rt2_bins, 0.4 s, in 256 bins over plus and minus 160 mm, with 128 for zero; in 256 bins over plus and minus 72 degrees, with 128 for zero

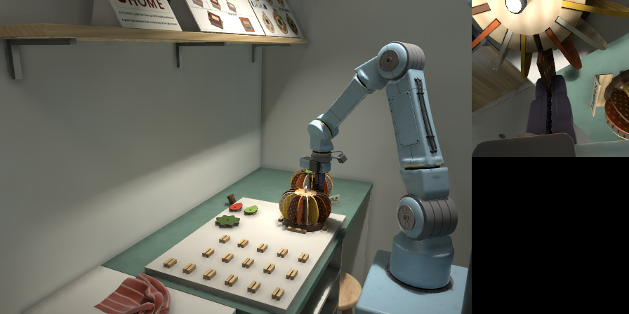R 393 -194 132, 0 0 -100, 93 -37 0, 2. Base. Camera 47 1084 581, 45 -86 -26, -89 -46 0

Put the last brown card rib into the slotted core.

0 129 132 127 128 128 128 255 128 128 128
